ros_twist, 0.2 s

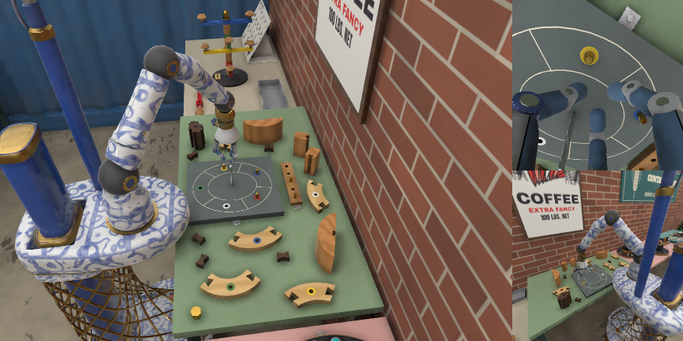R 380 316 98, 0 0 -100, 100 1 0, 24, tips 0 -21 147, 18 10 147, -17 10 147. Base. Camera 366 -856 1068, 8 74 -67, 99 -12 -2

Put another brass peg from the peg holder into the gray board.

twist: {linear: {x: 0.172, y: -0.130, z: 0.006}, angular: {x: 0.00, y: 0.00, z: 0.00}}
gripper: {position: 0.025}
thumb: {thumb_x: 0.000, thumb_y: 0.000, thumb_z: 0.000}
index: {index_x: 0.000, index_y: 0.000, index_z: 0.000}
middle: {middle_x: 0.000, middle_y: 0.000, middle_z: 0.000}
cmd_vel: {linear: {x: 0.000, y: 0.000}, angular: {z: 0.00}}
